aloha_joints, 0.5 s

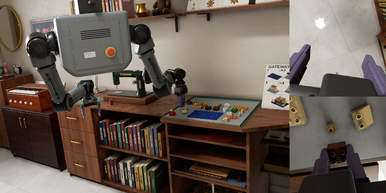R joints 2 18 32 85 67 -105 45, 303 -602 818, 0 -1 -100, -57 82 -1, 30. L joints 15 -9 -28 79 -7 -97 36, 464 -12 810, 0 0 -100, 0 -100 0, 94. Torso joints 477. Base. Camera -1371 257 1367, 91 -33 -25, -36 -93 -9
[0.265, -0.164, -0.495, 1.378, -0.117, -1.689, 0.636, 1.00, 0.034, 0.322, 0.553, 1.481, 1.175, -1.841, 0.785, 0.32, 0.477, 0.000, 0.000, 0.000]

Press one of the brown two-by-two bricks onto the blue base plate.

[0.267, -0.165, -0.496, 1.376, -0.117, -1.689, 0.636, 1.00, -0.112, 0.261, 0.787, 1.608, 1.074, -1.872, 0.670, 0.00, 0.477, 0.000, 0.000, 0.000]
